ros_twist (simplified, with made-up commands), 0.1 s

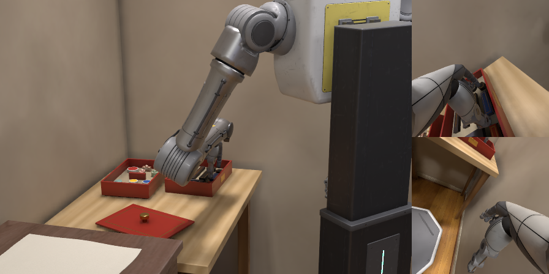R 224 -246 766, -12 -6 -99, 93 35 -13, 104, tips 9 -10 133, 25 112 135, 7 113 135, -11 113 131. L 488 106 850, 6 -6 -100, -71 70 -8, 53, tips 11 -3 134, 17 -97 136, 7 -48 73, -11 -45 65. Base. Camera -1106 1040 1519, 83 -47 -29, -50 -87 -2

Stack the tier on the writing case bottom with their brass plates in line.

right_twist: {linear: {x: 0.000, y: 0.000, z: 0.000}, angular: {x: 0.00, y: 0.00, z: 0.00}}
right_gripper: {position: 0.104}
right_thumb: {thumb_x: 0.000, thumb_y: 0.000, thumb_z: 0.000}
right_index: {index_x: 0.000, index_y: 0.000, index_z: 0.000}
right_middle: {middle_x: 0.000, middle_y: 0.000, middle_z: 0.000}
right_ring: {ring_x: 0.000, ring_y: 0.000, ring_z: 0.000}
left_twist: {linear: {x: -0.001, y: -0.001, z: 0.099}, angular: {x: 0.00, y: 0.00, z: 0.00}}
left_gripper: {position: 0.053}
left_thumb: {thumb_x: 0.000, thumb_y: 0.000, thumb_z: 0.000}
left_index: {index_x: 0.000, index_y: 0.000, index_z: 0.000}
left_middle: {middle_x: 0.000, middle_y: 0.003, middle_z: 0.024}
left_ring: {ring_x: 0.000, ring_y: 0.004, ring_z: 0.019}
cmd_vel: {linear: {x: 0.000, y: 0.000}, angular: {z: 0.00}}
